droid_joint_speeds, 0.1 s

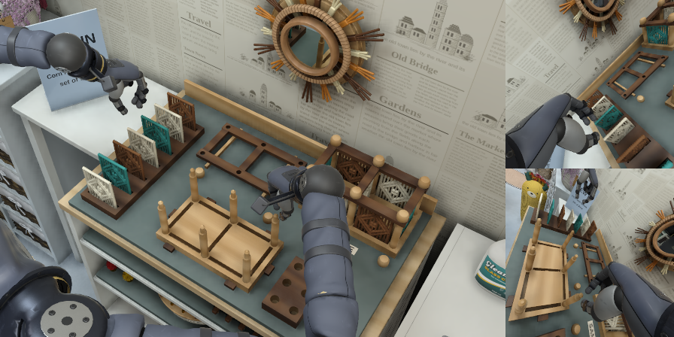R joints 76 53 -77 96 99 -57 -27, 554 -176 959, 1 3 -100, 42 91 3, 4, tips 14 33 124, 16 58 125, 7 45 63, -10 42 56, -22 41 51. L joints 88 62 -88 121 58 -71 61, 524 234 991, 0 0 -100, -100 4 0, 20, tips 15 -30 124, 24 -64 125, 6 -65 125, -10 -40 66, -21 -39 60. Torso joints 687. Base. Camera -23 -618 1931, 48 43 -76, 68 -74 1

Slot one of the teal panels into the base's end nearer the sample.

[0.31, 0.41, -0.20, 0.18, -0.09, 0.08, 0.54, 0.92, 0.000, 0.000, 0.000, 0.000, 0.000, 0.000, 0.000, -0.005, 0.027, 0.000, -0.006, 0.022, 0.005, -0.006, 0.021, -0.22, -0.50, -0.11, -0.49, -0.37, -0.14, 0.60, 0.79, 0.000, 0.000, 0.000, 0.000, 0.000, 0.000, 0.000, 0.000, 0.000, 0.000, 0.000, 0.000, 0.000, 0.000, 0.000, -0.002, 0.000, 0.000, 0.00]
